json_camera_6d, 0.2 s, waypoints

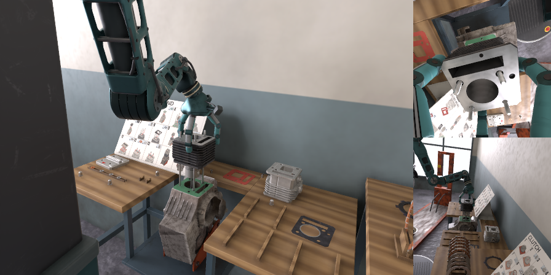R -36 13 850, -5 95 31, -96 4 -26, 120, tips 0 -71 153, 54 31 153, -61 35 153. Base. Camera 485, 4 -95 -32
{"arm": {"position": [-0.036, 0.013, 0.850], "rotation": [0.261, 0.314, -0.913, -0.964, 0.039, -0.262], "gripper": 0.120, "thumb": [0.000, -0.071, 0.153], "index": [0.054, 0.031, 0.153], "middle": [-0.061, 0.035, 0.153]}, "base": [0.000, 0.000, 0.000]}

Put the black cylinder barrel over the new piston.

{"arm": {"position": [-0.036, 0.022, 0.852], "rotation": [0.262, 0.317, -0.912, -0.964, 0.038, -0.263], "gripper": 0.105, "thumb": [0.001, -0.029, 0.150], "index": [0.006, 0.002, 0.140], "middle": [-0.011, 0.011, 0.146]}, "base": [0.000, 0.000, 0.000]}
